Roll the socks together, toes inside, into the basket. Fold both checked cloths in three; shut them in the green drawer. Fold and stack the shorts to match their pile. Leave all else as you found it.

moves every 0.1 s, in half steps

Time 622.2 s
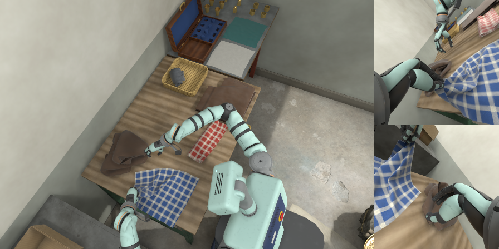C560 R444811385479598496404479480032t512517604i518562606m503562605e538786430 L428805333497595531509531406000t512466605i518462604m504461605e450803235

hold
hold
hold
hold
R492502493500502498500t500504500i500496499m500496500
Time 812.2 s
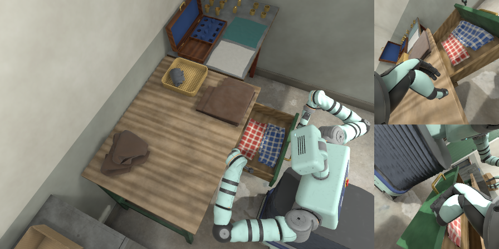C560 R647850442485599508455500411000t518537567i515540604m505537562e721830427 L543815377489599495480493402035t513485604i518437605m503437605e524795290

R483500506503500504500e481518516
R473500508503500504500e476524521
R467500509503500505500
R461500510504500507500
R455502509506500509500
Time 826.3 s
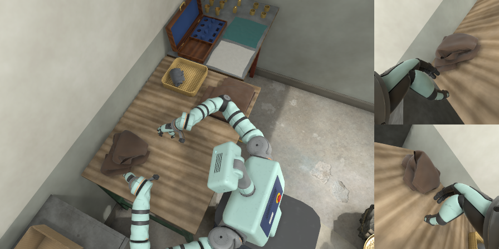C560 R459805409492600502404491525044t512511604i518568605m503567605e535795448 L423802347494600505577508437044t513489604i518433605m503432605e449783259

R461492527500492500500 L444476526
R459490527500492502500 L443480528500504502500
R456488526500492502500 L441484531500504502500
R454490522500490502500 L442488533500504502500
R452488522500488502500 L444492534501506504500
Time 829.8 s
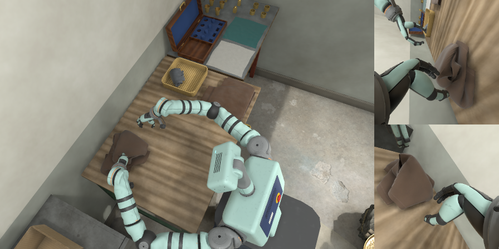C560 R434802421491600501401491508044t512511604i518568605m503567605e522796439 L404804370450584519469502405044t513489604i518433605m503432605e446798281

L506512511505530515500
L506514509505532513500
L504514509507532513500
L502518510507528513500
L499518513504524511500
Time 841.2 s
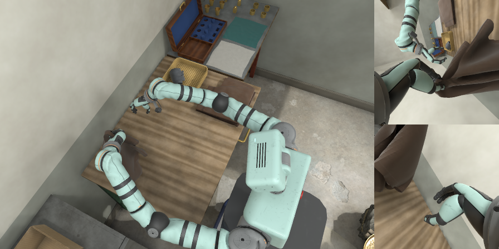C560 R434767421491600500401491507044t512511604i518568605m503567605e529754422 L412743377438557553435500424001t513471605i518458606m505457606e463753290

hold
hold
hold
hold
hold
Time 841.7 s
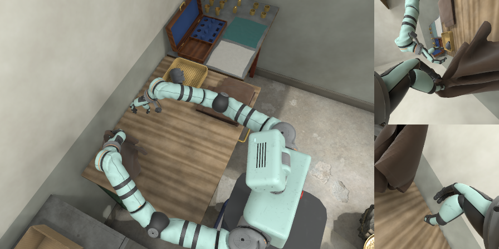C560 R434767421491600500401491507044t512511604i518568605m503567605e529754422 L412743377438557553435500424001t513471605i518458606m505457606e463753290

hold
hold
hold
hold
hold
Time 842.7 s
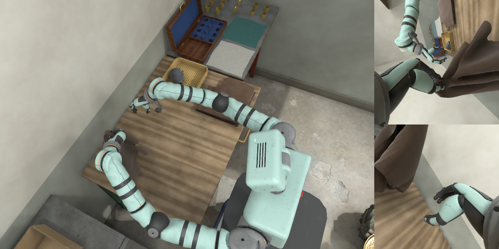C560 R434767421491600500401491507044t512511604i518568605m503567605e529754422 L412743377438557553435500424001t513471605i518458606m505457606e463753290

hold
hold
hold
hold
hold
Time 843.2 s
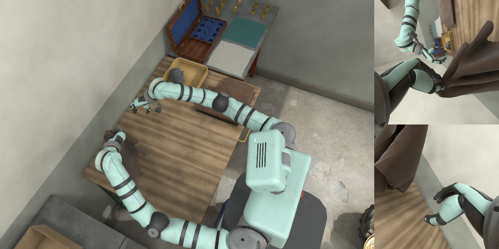C560 R434767421491600500401491507044t512511604i518568605m503567605e529754422 L412743377438557553435500424001t513471605i518458606m505457606e463753290

R506496499
R516500501500498502500 L508488498500500502500
R529504502499494506500 L514480497503500504500
R544508505498490509500 L519472494503500505500
R555510509498486509500 L523468493503500505500
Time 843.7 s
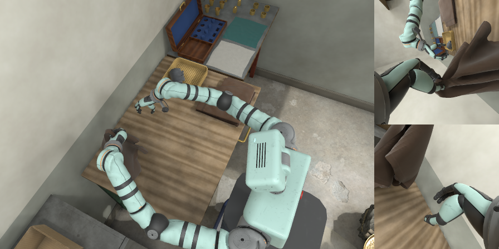C560 R440769422486599499401486502044t512511604i518568605m503567605e534759428 L415739376436555554435500424001t513471605i518458606m505457606e463753289

R561512510498484511500 L525464495505500505500
R565516509498484511500 L525462495505500505500
R568516510498484511500 L525460493506500507500
R568516510498482511500 L525460493506500507500
R565516509496482511500 L525462493505500505500
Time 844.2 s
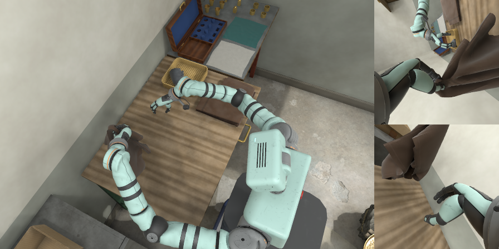C560 R457774425476597496404475487044t512511604i518568605m503567605e552771439 L421729376433549556435500424001t513471605i518458605m505457606e462751286

R565516509496482511500 L525462493505500505500
R566516511498484511500 L525460493506500507500
R566516511498484511500 L523460493506500507500
R565516509496482511500e560540506 L523462493506500507500
R563516509496482511500 L525462493506500507500
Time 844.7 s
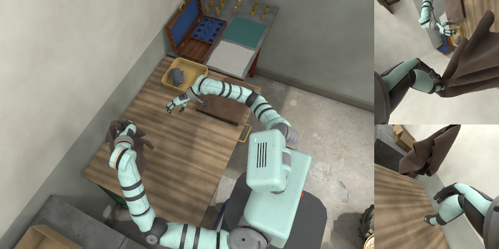C560 R475779428466593489411464473044t512511604i518568605m503567605e571781444 L427719374430542558435499424001t513471605i518458605m505457606e462749284

R561516510498484511500 L523462493505500505500
R557514508500486508500 L521464492505500505500
R544512505499488506500 L517472492505500505500
R531508504499490504500 L513480493
R516502501 L507488494
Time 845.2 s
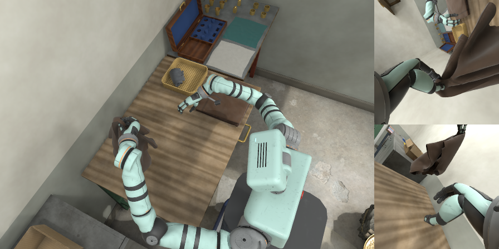C560 R486782430461591484417458464044t512511604i518568605m503567605e585788444 L431713374429537560436500423001t513471605i518458605m505457606e462746283

hold
R502496498500500500500 L502496498
hold
hold
hold
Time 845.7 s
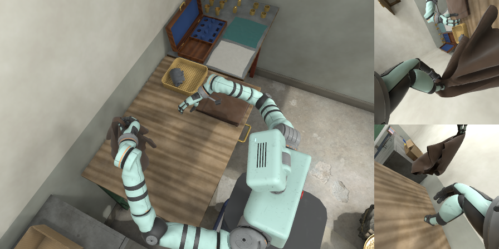C560 R487782430461591483417458464044t512511604i518568605m503567605e586788444 L431712374429538560436500424001t513471605i518458605m505457606e462746283

L503494495
L503494493
R501496496
hold
hold
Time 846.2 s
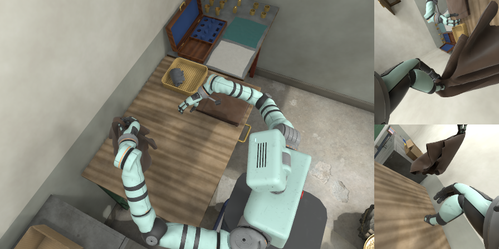C560 R486782430461591484417458464044t512511604i518568605m503567605e585788444 L431712373429538560436500424001t513471605i518458605m505457606e462746283

hold
hold
hold
hold
hold
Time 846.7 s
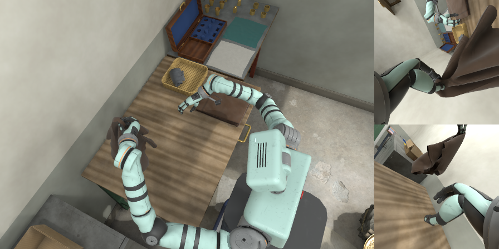C560 R486782430461591484417458464044t512511604i518568605m503567605e585788444 L431712373429538560436500424001t513471605i518458605m505457606e462746283

Li497523487
hold
hold
hold
hold
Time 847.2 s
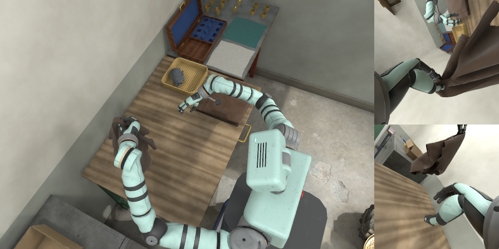C560 R486782430461591484417458464044t512511604i518568605m503567605e585788444 L431712373429538560436500424001t513471605i518458605m505457606e462746283

hold
hold
hold
hold
hold
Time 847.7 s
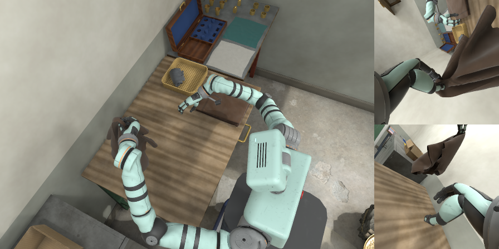C560 R486782430461591484417458464044t512511604i518568605m503567605e585788444 L431712373429538560436500424001t513471605i518458605m505457606e462746283

hold
hold
hold
hold
hold
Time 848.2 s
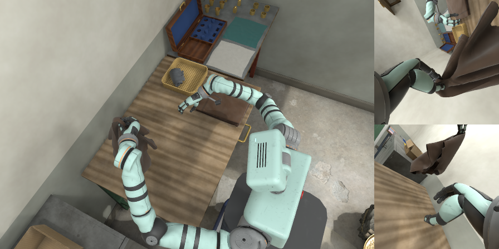C560 R486782430461591484417458464044t512511604i518568605m503567605e585788444 L431712373429538560436500424001t513471605i518458605m505457606e462746283

hold
hold
hold
hold
hold
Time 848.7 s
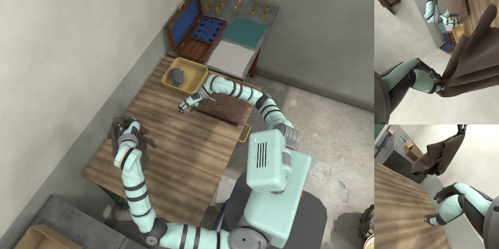C560 R486782430461591484417458464044t512511604i518568605m503567605e585788444 L431712373429538560436500424001t513471605i518458605m505457606e462746283

hold
hold
hold
hold
hold
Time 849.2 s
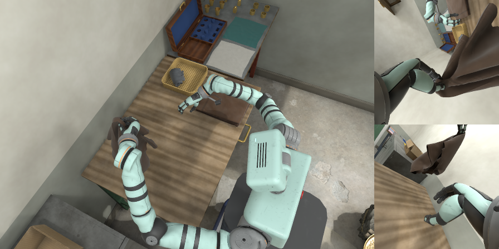C560 R486782430461591484417458464044t512511604i518568605m503567605e585788444 L431712373429538560436500424001t513471605i518458605m505457606e462746283

hold
hold
hold
hold
hold
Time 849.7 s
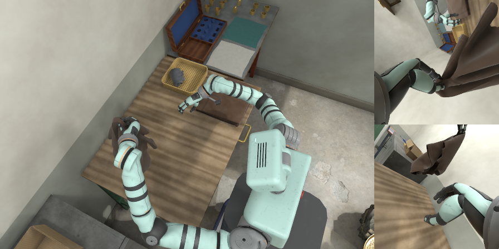C560 R486782430461591484417458464044t512511604i518568605m503567605e585788444 L431712373429538560436500424001t513471605i518458605m505457606e462746283

hold
hold
hold
hold
hold
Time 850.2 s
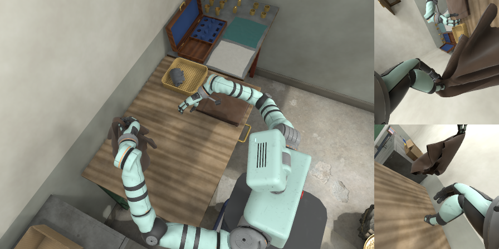C560 R486782430461591484417458464044t512511604i518568605m503567605e585788444 L431712373429538560436500424001t513471605i518458605m505457606e462746283

hold
hold
hold
hold
hold
hold
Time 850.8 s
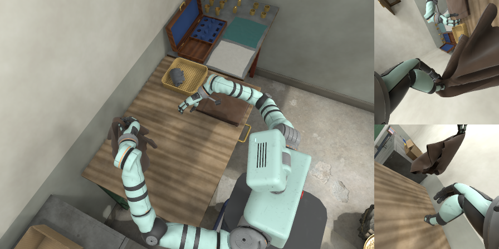C560 R486782430461591484417458464044t512511604i518568605m503567605e585788444 L431712373429538560436500424001t513471605i518458605m505457606e462746283

hold
hold
hold
hold
hold
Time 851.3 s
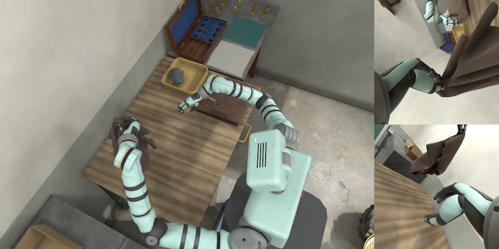C560 R486782430461591484417458464044t512511604i518568605m503567605e585788444 L431712373429538560436500424001t513471605i518458605m505457606e462746283

hold
hold
hold
hold
hold
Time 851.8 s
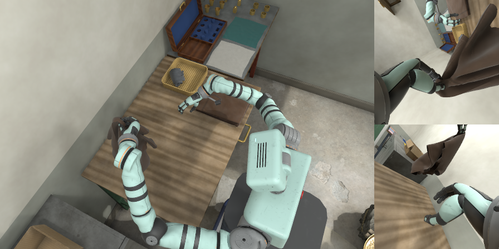C560 R486782430461591484417458464044t512511604i518568605m503567605e585788444 L431712373429538560436500424001t513471605i518458605m505457606e462746283

hold
hold
hold
hold
hold
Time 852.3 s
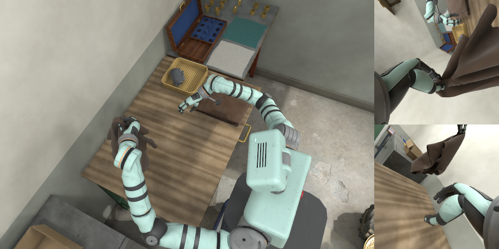C560 R486782430461591484417458464044t512511604i518568605m503567605e585788444 L431712373429538560436500424001t513471605i518458605m505457606e462746283

hold
hold
hold
hold
hold
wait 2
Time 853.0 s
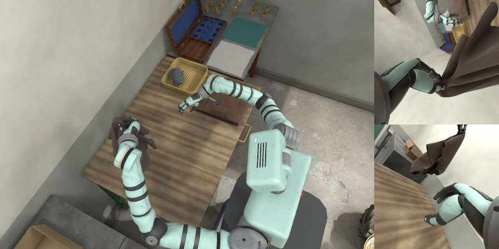C560 R486782430461591484417458464044t512511604i518568605m503567605e585788444 L431712373429538560436500424001t513471605i518458605m505457606e462746283

hold
hold
hold
hold
hold
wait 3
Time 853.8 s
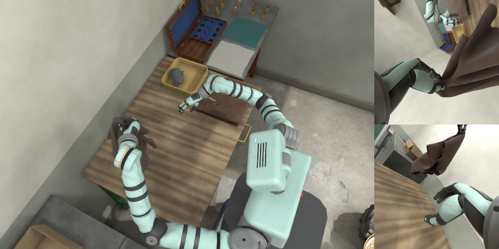C560 R486782430461591484417458464044t512511604i518568605m503567605e585788444 L431712373429538560436500424001t513471605i518458605m505457606e462746283

hold
hold
hold
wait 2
L502496498504496497500
L500494498505492493500
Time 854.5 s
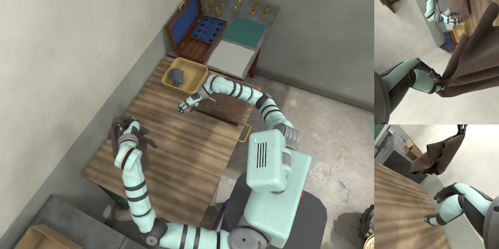C560 R486782430461591484417458464044t512511604i518568605m503567605e585788444 L431712373429538559437502422001t513471605i518458605m505457606e462746283

L500494500506486489500
L498494500507482486500
L498492500507480484500
L498492500508480482500
L498492500508478482500
